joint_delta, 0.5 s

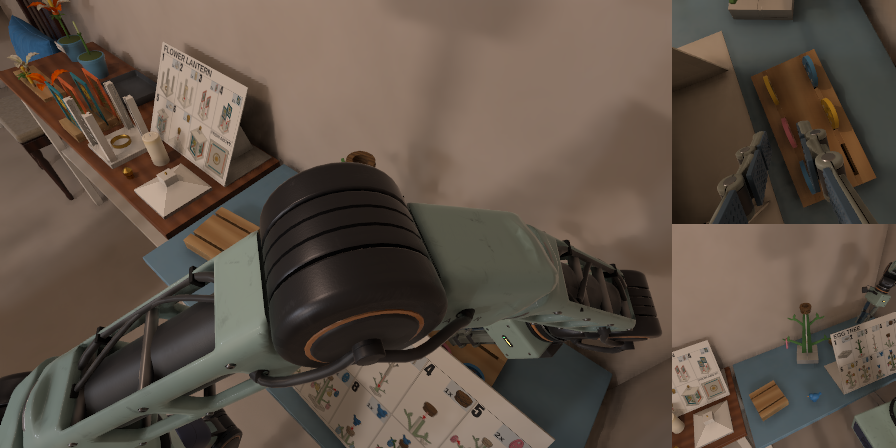R joints 33 48 3 79 21 67 -128, 546 -189 170, 3 41 -91, 100 -6 1, 30. Torso joints 411. Base. Camera 189 -236 780, 45 47 -76, 73 -68 1

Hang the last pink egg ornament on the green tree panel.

R505579510437465507435500 B500500500
